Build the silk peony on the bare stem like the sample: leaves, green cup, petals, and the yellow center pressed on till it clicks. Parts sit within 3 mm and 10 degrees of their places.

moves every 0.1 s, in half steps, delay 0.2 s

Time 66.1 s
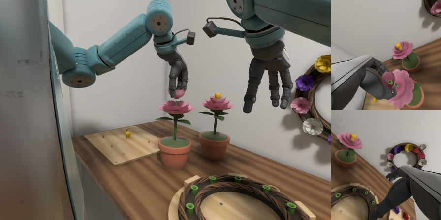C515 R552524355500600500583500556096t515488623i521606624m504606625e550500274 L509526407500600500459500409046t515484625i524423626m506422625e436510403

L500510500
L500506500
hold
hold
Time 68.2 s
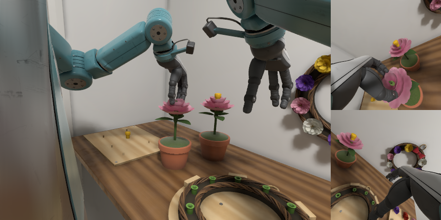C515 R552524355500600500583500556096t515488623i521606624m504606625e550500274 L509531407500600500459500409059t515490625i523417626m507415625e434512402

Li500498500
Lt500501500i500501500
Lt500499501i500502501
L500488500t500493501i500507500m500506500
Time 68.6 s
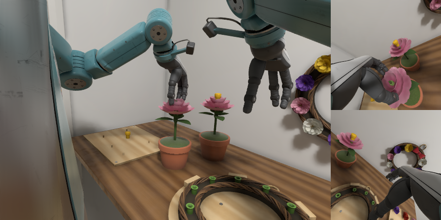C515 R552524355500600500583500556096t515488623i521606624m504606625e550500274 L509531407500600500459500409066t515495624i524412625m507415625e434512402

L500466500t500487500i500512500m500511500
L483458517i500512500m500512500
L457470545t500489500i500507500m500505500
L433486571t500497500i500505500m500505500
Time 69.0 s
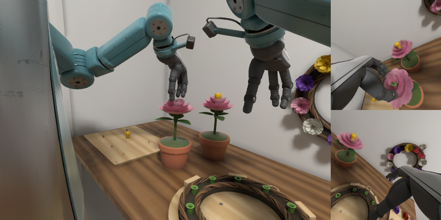C515 R552524355500600500583500556096t515488623i521606624m504606625e550500274 L508526408500600500459500409046t515485624i524423625m507424626e434510403

L424500582t500498500i500503500
L423516580t500497500i500503500e395472516
L427536575t501483496i499508498m500508497
L433556571t500499500i500501500m500500499
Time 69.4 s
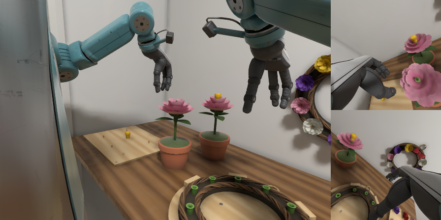C515 R552524355500600500583500556096t515488623i521606624m504606625e550500274 L493525424500600500459500409037t515480624i524428625m506429626e415505408

L438572565t500501500m500499500
L444582558
L446586556t500503501
L446586556
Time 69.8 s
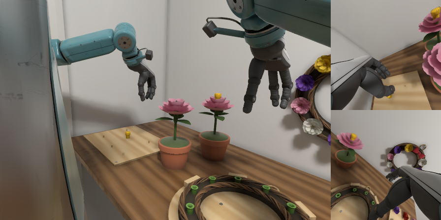C515 R552524355500600500583500556096t515488623i521606624m504606625e550500274 L481537436500600500459500409031t515476624i524430625m507430625e401502407

L446586556
L448582554
L450580552
L457568545
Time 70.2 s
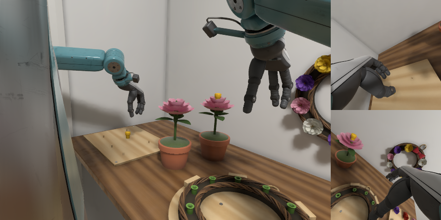C515 R552524355500600500583500556096t515488623i521606624m504606625e550500274 L470555448500600500459500409034t515478625i524429625m507429625e391499404

L470552532
L483530519
L493512509
L498502502
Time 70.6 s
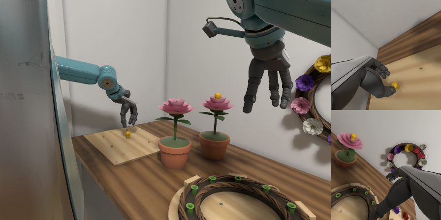C515 R552524355500600500583500556096t515488623i521606624m504606625e550500274 L462568457500600500459500409034t515478625i524429625m507429625e389501402

hold
hold
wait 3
L500512498
L500524498
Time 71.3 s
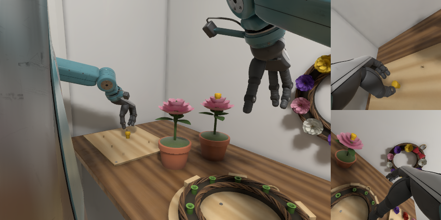C515 R552524355500600500583500556096t515488623i521606624m504606625e550500274 L462569457500600500459500409034t515478625i524429625m507429625e389502402

L500532498
L500530500
L500528500
L500524500
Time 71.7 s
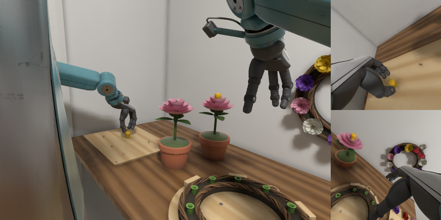C515 R552524355500600500583500556096t515488623i521606624m504606625e550500274 L462575457500600500459500409034t515478625i524429625m507429625e390505401

L500514500
hold
hold
L500500500
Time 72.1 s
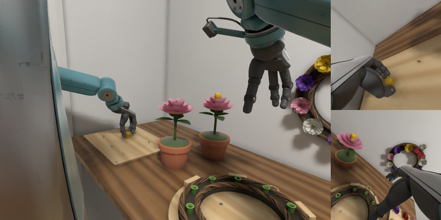C515 R552524355500600500583500556096t515488623i521606624m504606625e550500274 L462578457500600500459500409034t515478625i524429625m507429625e391507400

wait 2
Lt500494500i500505500m500504500
hold
Lt500494500i500505500m500505500
Lt500495500i500505500m500505500
Lt500495500i500505500m500504500
Li500505500m500505500
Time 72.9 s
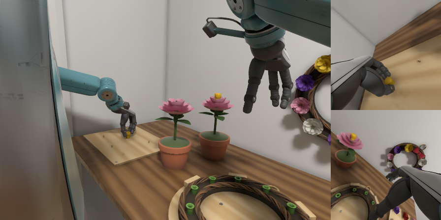C515 R552524355500600500583500556096t515488623i521606624m504606625e550500274 L462578457500600500459500409024t515473625i524434625m506433625e391507400

Lt500495500i500506500m500505500
Lt500500499i500501500m500505500
Lt500496498i499502499m500500499
Lt500494498m500500499
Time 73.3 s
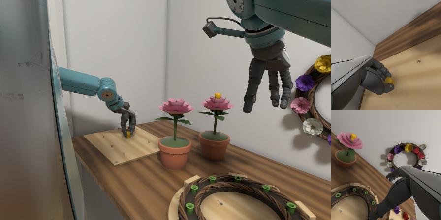C515 R552524355500600500583500556096t515488623i521606624m504606625e550500274 L462578457500600500459500409016t515469625i524439626m507438626e391507400

hold
Lt500495499
hold
hold
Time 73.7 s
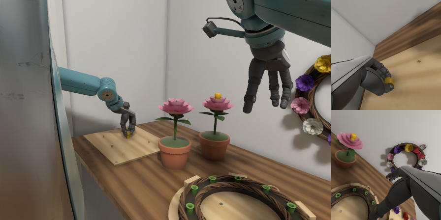C515 R552524355500600500583500556096t515488623i521606624m504606625e550500274 L462578457500600500459500409015t515468624i524438626m507437625e391507400

L500492500
L500482500
L500472500i500503499m500502499
L502466498t501496499e493472511
L511448487
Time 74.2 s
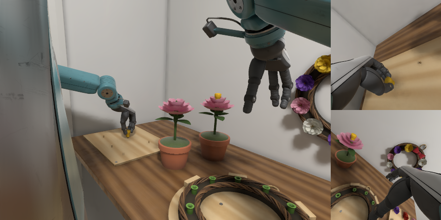C515 R552524355500600500583500556096t515488623i521606624m504606625e550500274 L462576457500600500459500409015t515468624i524438626m507437625e390506400

L524432474
L535420463
L543414457
L547414453
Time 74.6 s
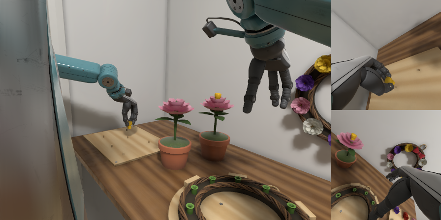C515 R552524355500600500583500556096t515488623i521606624m504606625e550500274 L465564453500600500459500409015t515468624i524439625m507438625e389500402

L547414453
L547414453
L547414453
L548418448
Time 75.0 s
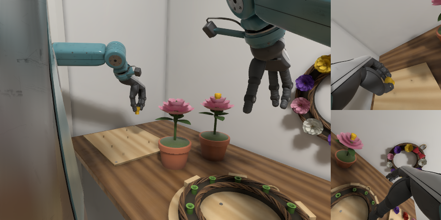C515 R552524355500600500583500556096t515488623i521606624m504606625e550500274 L476543442500600501459501409015t515468624i524439625m507438625e393498405

L552424446
L558434440
L563444433
L569460429
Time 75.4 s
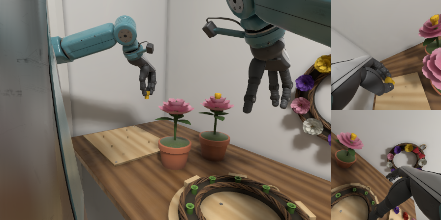C515 R552524355500600500583500556096t515488623i521606624m504606625e550499274 L485529432500600500459500409015t515468624i524439625m507438625e402501407

L571474427
L571490427e592504495
L565502431e574486501
L548508448e552478502
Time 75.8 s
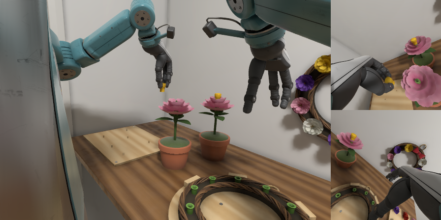C515 R552524355500600500583500556096t515488623i521606624m504606625e550500274 L501521415500600500459500409015t515468624i524439625m507438625e427505407

L532508466e532482502
L517506483e516490501
hold
hold
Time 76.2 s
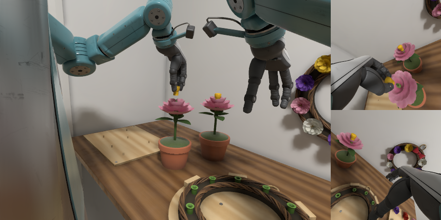C515 R552524355500600500583500556096t515488623i521606624m504606625e550500274 L509522407500600500460500409015t515468624i524439625m507438625e435502408

hold
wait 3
L498510498
L498520498502500500500
L498522498
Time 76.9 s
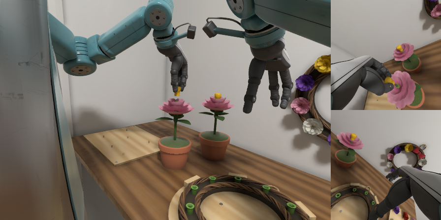C515 R552524355500600500583500556096t515488623i521606624m504606625e550500274 L509523407500600500459500409015t515468624i524439625m507438625e435502408

L500516500
L500514500
L500512500
L500508500
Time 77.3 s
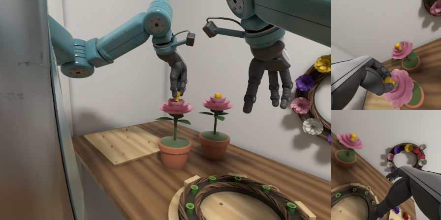C515 R552524355500600500583500556096t515488623i521606624m504606625e550500274 L509527407500600501459501409015t515468624i524439625m507438625e434504407

hold
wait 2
Lt500498500i500501500m500501500
Lt500501500i500501500m500501500
Li500499500m500499500
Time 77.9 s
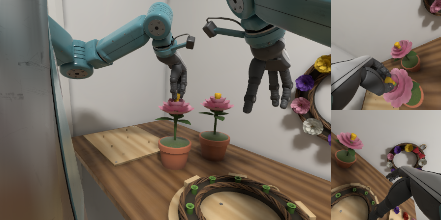C515 R552524355500600500583500556096t515488623i521606624m504606625e550500274 L509528407500600501459501409015t515468624i524439625m507438625e434504407

Lt500502500i500498500m500498500
Lt500502500i500497500m500497500
Lt500503500i500497500m500497500
Lt500502500i500497500
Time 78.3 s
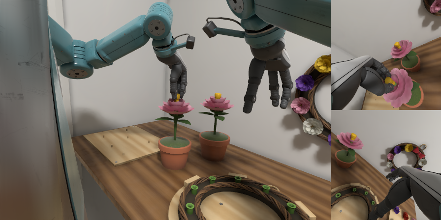C515 R552524355500600500583500556096t515488623i521606624m504606625e550500274 L509528407500600501459501409018t515470624i524438625m507437625e434504407

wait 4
Lt500501500i499499500
hold
hold
hold
L500486500
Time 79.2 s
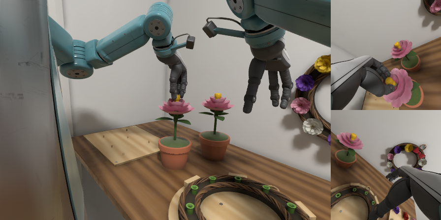C515 R552524355500600500583500556096t515488623i521606624m504606625e550500274 L509528407500600501459501409025t515473624i524433626m507434625e434504407

L500474502498500500500
L505474512
L508484522
L508494526
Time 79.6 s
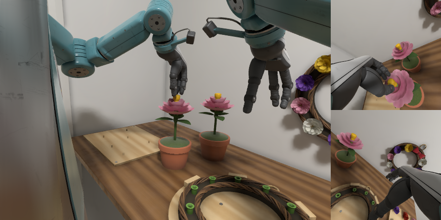C515 R552524355500600500583500556096t515488623i521606624m504606625e550500274 L509524408500600500459500409025t515473624i523433626m507434625e435503407

L508500524
L505506514
L502510506
L500514502
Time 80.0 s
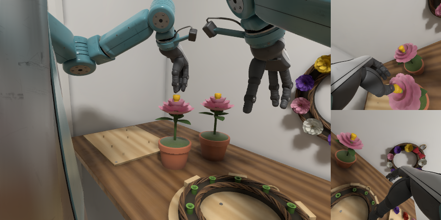C515 R552524355500600500583500556096t515488623i521606624m504606625e550500274 L511523412500600500459500409025t515473624i523433626m507434625e435502408

L498516502
L498520502
L498526502
L498530504
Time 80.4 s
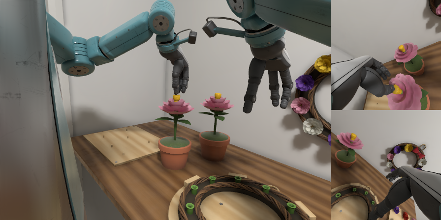C515 R552524355500600500583500556096t515488623i521606624m504606625e550500274 L511525412501600500459500409025t515473624i523433626m507434625e434502408

L496538504
L496544506
L496550506t499500501
hold
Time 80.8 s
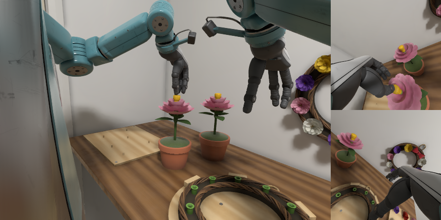C515 R551524354500600500583500556096t515488623i521606624m504606625e550500274 L511525413502600499459500409025t516473624i523433626m507434625e433503408

L502504506500500500500t499501502i500499500m500498500
hold
hold
R498498498 Lt500499500
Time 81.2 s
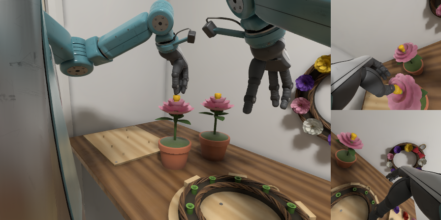C515 R552524355500600500583500556096t515488623i521606624m504606625e550500274 L511525413502600497459498409027t515474625i523433626m507433625e433503408

hold
Lt499501499
L500502500502500504500
L500496498504500506500
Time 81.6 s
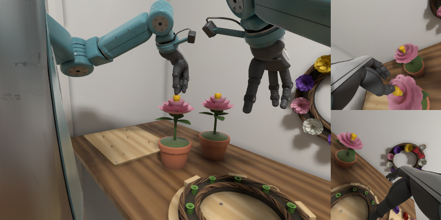C515 R552524355500600500583500556096t515488623i521606624m504606625e550500274 L511525413503600498459500409028t515475625i523432626m507432625e433503408

L497492488
L490494475502500502500
L488498469t501500500
L490502473
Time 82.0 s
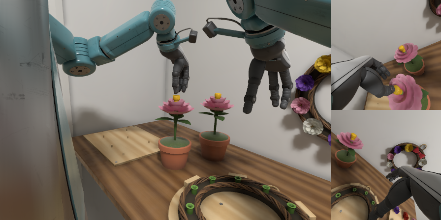C515 R552524355500600500583500556096t515488623i521606624m504606625e550500274 L510524411500600501459500409028t514475624i523432626m507432625e435503407

L495506482
L497510492
L500514498
L500518500
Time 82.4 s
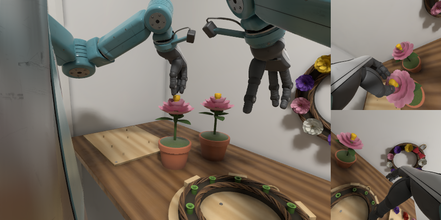C515 R552524355500600500583500556096t515488623i521606624m504606625e550500274 L509525407500600501459500409028t515475624i523432626m507432625e435504407

L500520502
L500518502
L500512500
hold
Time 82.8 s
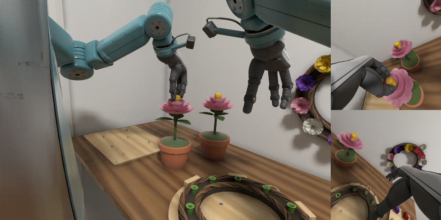C515 R552524355500600500583500556096t515488623i521606624m504606625e550500274 L509529407500600501459500409028t515475624i523432626m507432625e434505406

hold
Li501499500
Lt499500500i501501500m500501500
Lt500496500i500505500m500504500
hold
